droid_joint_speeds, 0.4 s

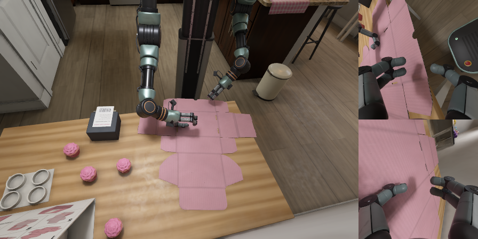R joints 15 0 51 61 -81 -96, 445 -36 826, -5 86 -50, 26 49 83, 42, tips 0 -29 129, 12 30 131, -12 30 131. L joints -38 -4 102 46 -52 -59, 249 74 799, 35 -60 -72, -74 30 -60, 45, tips 0 32 130, 12 -30 131, -12 -30 131. Torso joints 851. Base. Camera 913 -143 1506, -59 6 -81, 1 100 6

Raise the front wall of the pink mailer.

[0.00, 0.00, 0.00, 0.00, 0.00, 0.00, 0.55, 0.000, -0.004, 0.001, 0.000, 0.000, 0.000, 0.000, 0.000, 0.000, 0.16, 0.02, -0.20, 0.04, 0.04, -0.03, 0.64, 0.000, 0.000, 0.000, 0.000, 0.000, 0.000, 0.000, 0.000, 0.000, 0.000, 0.000, 0.000, 0.000]
